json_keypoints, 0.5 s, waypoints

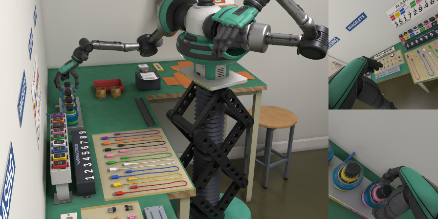R 501 -438 904, -2 -1 -100, 97 -23 -2, 61, tips 15 8 124, 24 84 125, 6 84 125, -10 40 60, -21 39 54. L 236 476 1279, 0 0 -100, -100 0 0, 96, tips 15 12 123, 21 -106 124, 4 -106 125, -13 -107 122, -28 -104 102. Base. Camera 1032 1515 1634, -44 -81 -39, -88 48 0
{"right": {"points": [503.0, -436.3, 1023.6, 461.0, -428.2, 904.3, 540.1, -447.0, 902.9], "thumb": [14.5, 7.8, 124.4], "index": [24.3, 83.8, 125.3], "middle": [6.3, 84.5, 125.5], "ring": [-10.0, 40.5, 59.5], "little": [-21.4, 39.4, 54.3]}, "left": {"points": [236.0, 476.1, 1399.0, 177.9, 475.8, 1279.1, 293.9, 475.9, 1278.9], "thumb": [15.1, 12.0, 123.1], "index": [21.1, -105.7, 124.2], "middle": [4.0, -106.2, 125.3], "ring": [-12.5, -106.9, 121.6], "little": [-28.1, -104.4, 102.2]}, "base": [0.0, 0.0, 0.000]}

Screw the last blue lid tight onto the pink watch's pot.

{"right": {"points": [501.9, -438.4, 1025.3, 474.7, -468.9, 905.6, 527.5, -409.0, 904.9], "thumb": [14.8, 8.3, 124.4], "index": [23.3, 84.1, 125.3], "middle": [6.3, 83.6, 125.5], "ring": [-10.0, 40.5, 63.6], "little": [-21.2, 39.5, 57.5]}, "left": {"points": [236.2, 475.8, 1399.0, 178.0, 475.7, 1279.1, 294.0, 475.8, 1279.0]}}
